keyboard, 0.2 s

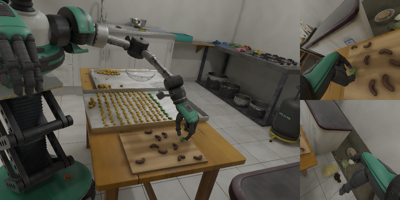R -231 153 372, 0 100 0, 77 0 -64, 96, tips 15 -12 123, 21 106 124, 4 106 125, -13 107 122, -28 104 102. L 199 456 694, 0 100 1, -74 0 67, 11, tips 15 -28 124, 15 -65 126, 6 -43 74, -10 -41 66, -22 -39 59. Base. Camera 490, 5 41 91, 99 -13 0

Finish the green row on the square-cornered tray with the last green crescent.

L> f8 x5 thumb 0 -4 0 index 0 6 0
